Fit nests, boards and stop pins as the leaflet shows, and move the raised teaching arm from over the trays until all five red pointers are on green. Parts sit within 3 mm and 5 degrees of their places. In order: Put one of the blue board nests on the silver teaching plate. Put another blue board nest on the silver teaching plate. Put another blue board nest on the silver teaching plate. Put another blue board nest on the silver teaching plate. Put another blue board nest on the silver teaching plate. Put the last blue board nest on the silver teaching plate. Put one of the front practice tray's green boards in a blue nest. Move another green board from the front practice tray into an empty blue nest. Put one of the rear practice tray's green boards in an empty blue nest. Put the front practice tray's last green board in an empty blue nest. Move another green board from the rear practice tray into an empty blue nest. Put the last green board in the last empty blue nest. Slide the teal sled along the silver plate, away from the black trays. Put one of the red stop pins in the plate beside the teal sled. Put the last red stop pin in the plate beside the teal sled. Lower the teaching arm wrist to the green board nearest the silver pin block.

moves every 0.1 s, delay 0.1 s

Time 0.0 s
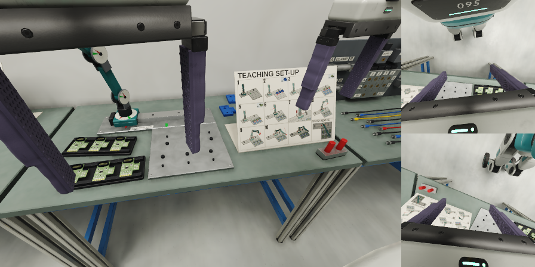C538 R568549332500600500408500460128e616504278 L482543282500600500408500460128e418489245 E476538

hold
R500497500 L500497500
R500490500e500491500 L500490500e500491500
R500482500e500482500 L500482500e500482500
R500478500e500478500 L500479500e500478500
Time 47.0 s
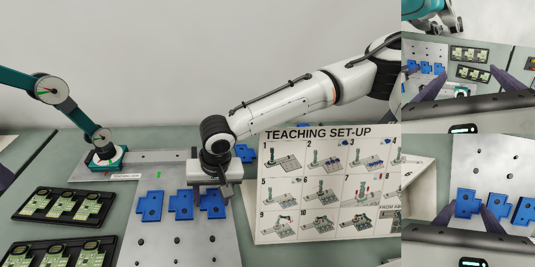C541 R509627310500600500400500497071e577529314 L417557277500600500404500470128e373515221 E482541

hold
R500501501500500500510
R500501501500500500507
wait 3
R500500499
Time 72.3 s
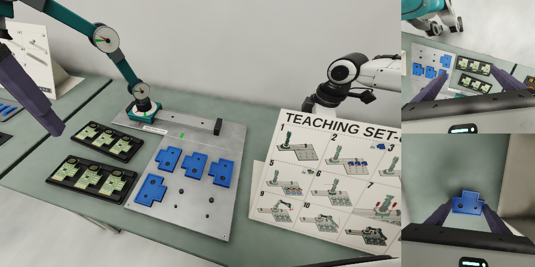C549 R585621342500600500461500408089e621536278 L427556292500600500401500488128e374512244 E493549

R449484507500498500500e475489524
R446486506
R445488504500499500500
R445489501500499500500
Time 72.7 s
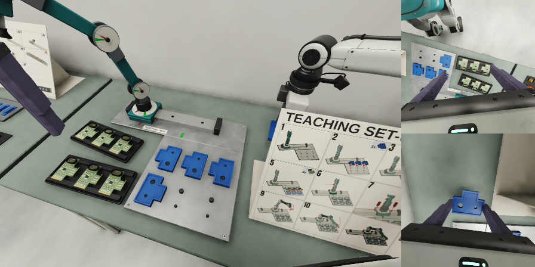C549 R564614345500600500463500407089e611530288 L427555292500600500401500488128e374512244 E493549

R445491497500498500500
R446492490e470494517
R446494484500499501500e471492514
R448496480500498501500e472494512
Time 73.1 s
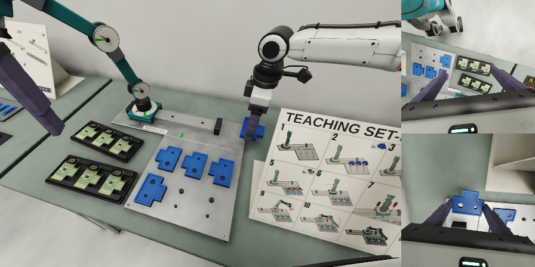C549 R540610343501600500465500407089e597529297 L427555292500600500401500488128e374512244 E493549

R451499476e472497511
R454501470e473496509
R457504466500499501500
R461507462500498501500
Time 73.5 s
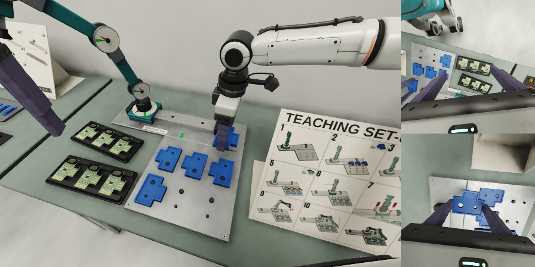C549 R518609333501600500466500406089e584526302 L427556292500600500401500488128e374512244 E493549

R464510458
R466511456500498500500
R468512455e471502505
R469513455499499500500e470503504
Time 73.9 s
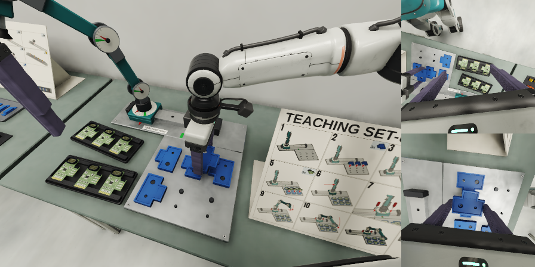C549 R501613315500600501468501405089e573527305 L427555292500600500401500488128e374512244 E493549

R471514457499498501500e467503502
R476514463e471506501
R482512473
R490509485
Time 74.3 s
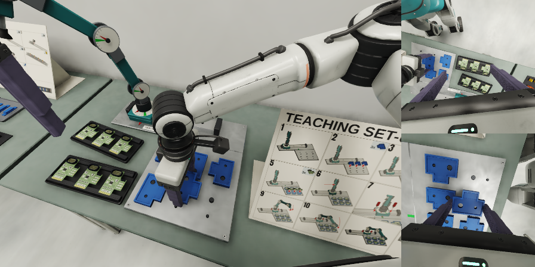C549 R489619297500600500470501404089e559529307 L427556292500600500401500488128e374512244 E493549

R496506494
R499503499
hold
hold
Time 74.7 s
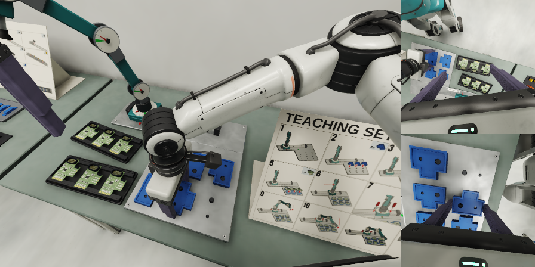C549 R486622293500600500470500404089e556531307 L427556292500600500401500488128e374512244 E493549

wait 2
R500501499
R500502499
R500503499
R500503500
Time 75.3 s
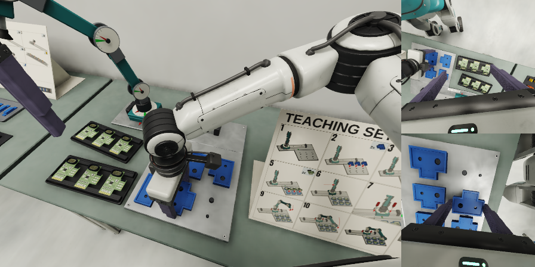C549 R486623293500600500470500404089e556531307 L427556292500600500401500488128e374512244 E493549

R500503500
R500504500
R500505500
R499505500
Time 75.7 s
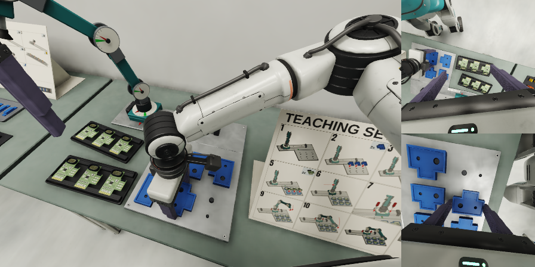C549 R486625293500600500470500404089e555532307 L427556292500600500401500488128e374512244 E493549

R499504500
R500502500
R500501500
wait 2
R500501500500500500510
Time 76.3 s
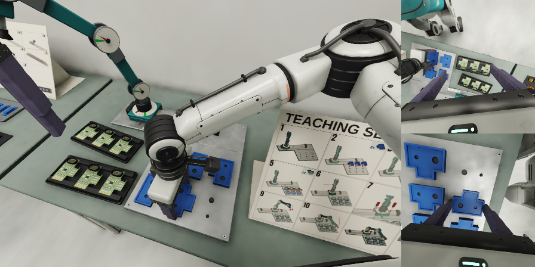C549 R486626293500600500471500404089e555533307 L427556292500600500401500488128e374512244 E493549

R500501500500500500507
hold
hold
hold
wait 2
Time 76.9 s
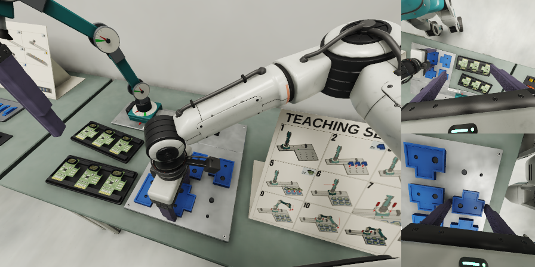C549 R486626293500600500471500404096e555533307 L427556292500600500401500488128e374512244 E493549

hold
R500496500
R501490500
R502481502500501500500
R505475505500502500491
R516475512501505499500
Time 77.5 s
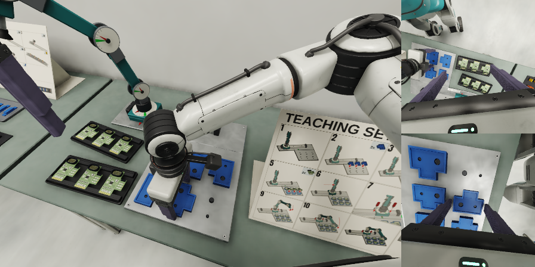C549 R486622293500600500470500405096e556531307 L427556292500600500401500488128e374512244 E493549

R526477521501508499500e529482497
R534479527501510500500
R539480532501512500500
R542481534502513499500
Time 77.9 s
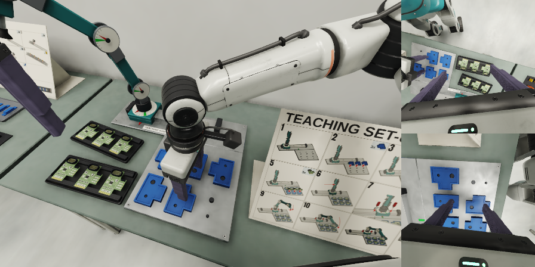C549 R496611301500600502460502408087e569524305 L427555292500600500401500488128e374512244 E493549

R543482534502514499500
R542483534502513500500e537493487
R542483535502513500500e535492485
R543486535502513499500e529495486
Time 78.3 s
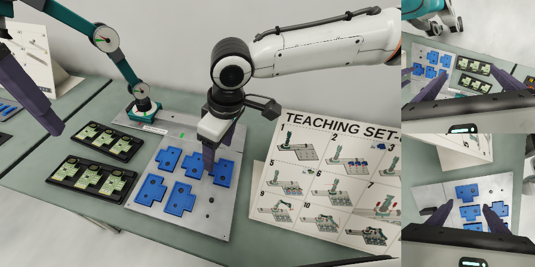C549 R515603316500600504442504418087e587521300 L427555292500600500401500488128e374512244 E493549

R544489534502513499500e528499486
R545492533502513500500e526502486
R547496532502513500500e525505486
R549500529502513500500e525507485
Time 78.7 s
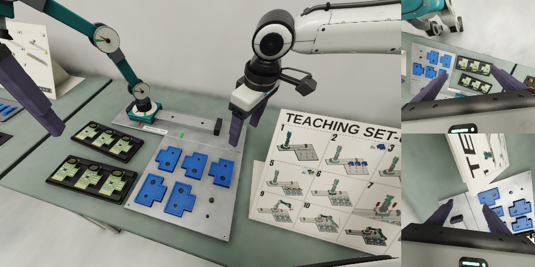C549 R537598333501600507425505434087e603521292 L427556292500600500401500488128e374512244 E493549

R550504526502513500500e523506485
R551507522502513500500e523506483
R553509517503513500500
R554510514503513500500
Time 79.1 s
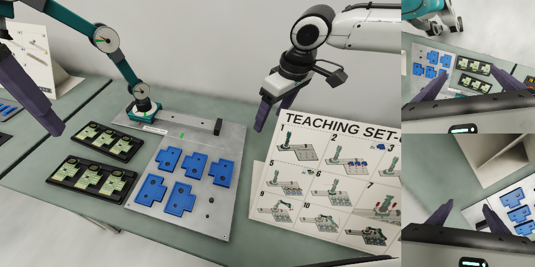C549 R556599342502600509415506448087e611523286 L427556292500600500401500488128e374512244 E493549

R555511512502513501500
R555512510502513501500
R554512508502513500500e516507482
R554512508502513500500e514505482
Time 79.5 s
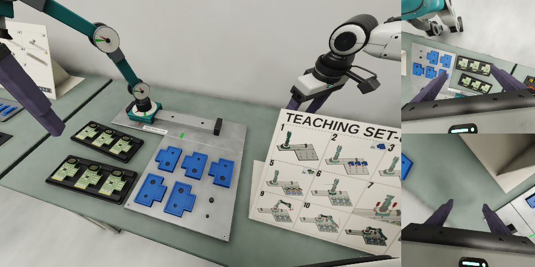C549 R581604347502599511406506466087e621529277 L427556292500600500401500488128e374512244 E493549

R555512509503513501500
R556513508503513501500
R555513507503513501500
R554513507502513501500
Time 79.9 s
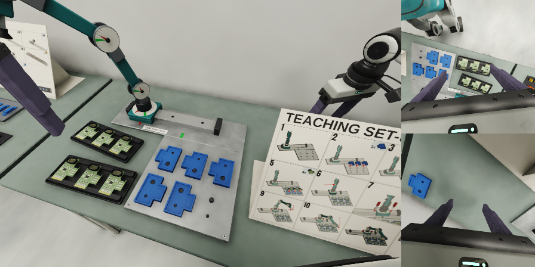C549 R605610350503599514401505485087e626532270 L427555292500600500401500488128e374512244 E493549

R554513508502513501500
R555514508503513501500e501505499
R554514507503513501500e499504502
R552514507503512501500e496505507
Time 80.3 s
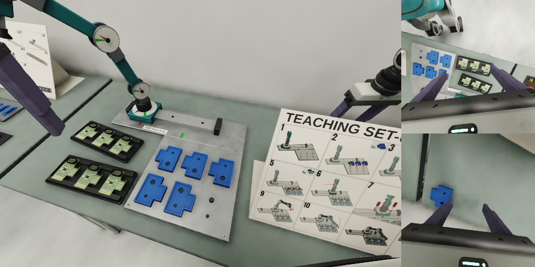C549 R629616353504599517400503505087e628535268 L427555292500600500401500488128e374512244 E493549

R547514507502511501500
R536511505502509501500
R522508503501506500500
R511503502
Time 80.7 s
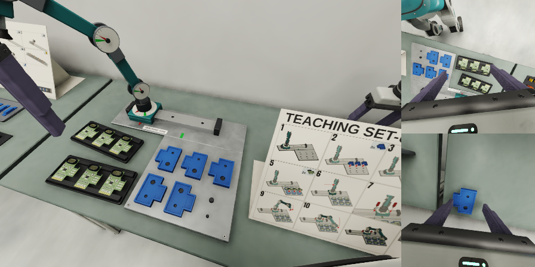C549 R649622356504598519402500521087e625539273 L427556292500600500401500488128e374512244 E493549

hold
R500500501
hold
hold
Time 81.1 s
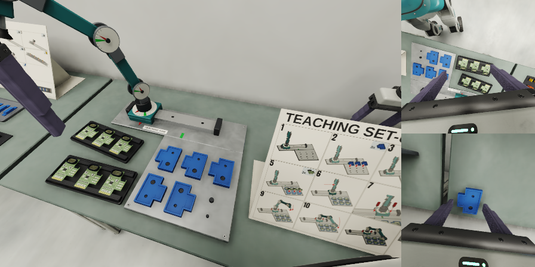C549 R652622356505598519403500524087e624540274 L427556292500600500401500488128e374512244 E493549

R499502500
R500504500
R500507500
R499509500
R500510500
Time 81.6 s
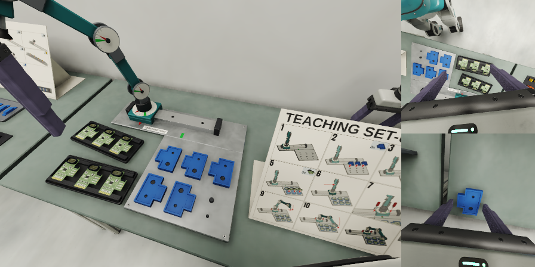C549 R652624356505598519403500524087e624540275 L427556292500600500401500488128e374512244 E493549

R500509500
R500507500
R500504500
R500502500
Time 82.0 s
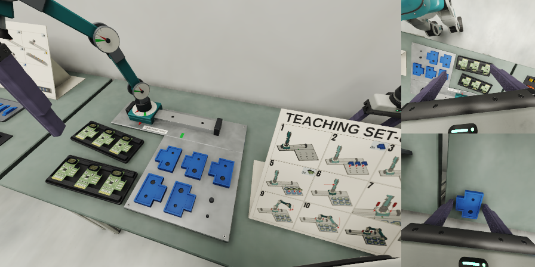C549 R652628356505598519403500524087e623542275 L427556292500600500401500488128e374512244 E493549

hold
hold
R500500500500500500460
R500500500500500500460
R500500500500500500460
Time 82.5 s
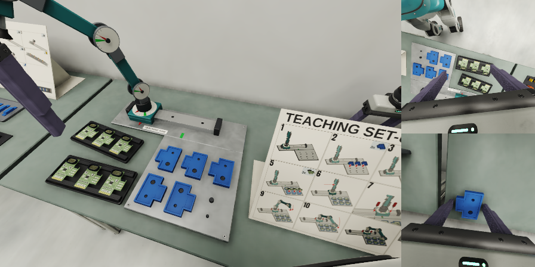C549 R652629356505598519403500524087e623542275 L427556292500600500401500488128e374512244 E493549

R500500500500500500460
R500500500500500500490
R500500500500500500490
R500500500500500500490
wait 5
R500497500
R499492500
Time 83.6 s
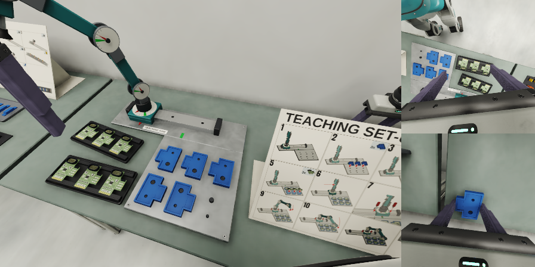C549 R652629356505598519403500523071e623542275 L427556292500600500401500488128e374512244 E493549

R497486500
R492482499
R479479498
R467479496500501500500
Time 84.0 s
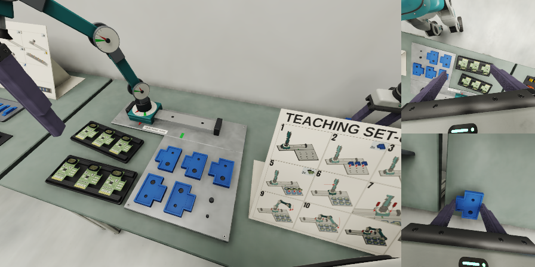C549 R649622356505598519403501524071e625540273 L427556292500600500401500488128e374512244 E493549

R456480496e507486486
R449481495
R446481494
R446481493
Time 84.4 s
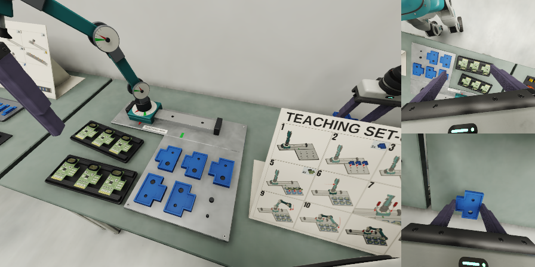C549 R629613354506598520403501524071e628534267 L427555292500600500401500488128e374512244 E493549

R447482493500501501500
R446482494
R446482494e493489510
R446482494499500501500e491487512
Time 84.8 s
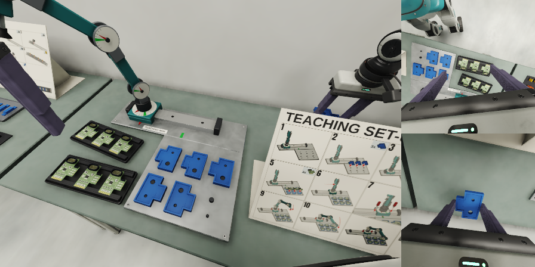C549 R605605352506598520403501526071e628532267 L427555292500600500401500488128e374512244 E493549

R446483493e489487514
R446484492
R446484492
R446484492
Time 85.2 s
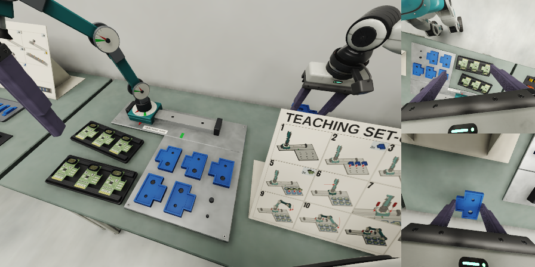C549 R582598349506598519403500526071e623526274 L427556292500600500401500488128e374512244 E493549

R446485490500501501500
R446486489e475484521
R446487488
R446489487
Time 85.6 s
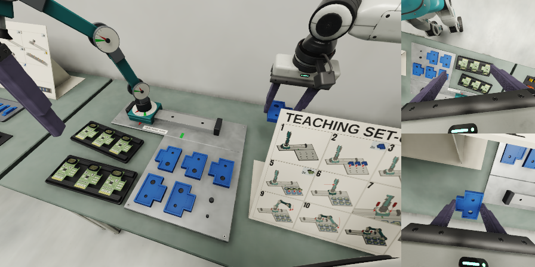C549 R558591344506598519404500527071e614521283 L427556292500600500401500488128e374512244 E493549

R446492484
R448495480500501500500e468488518
R452501475e469489515
R456507470e472493513
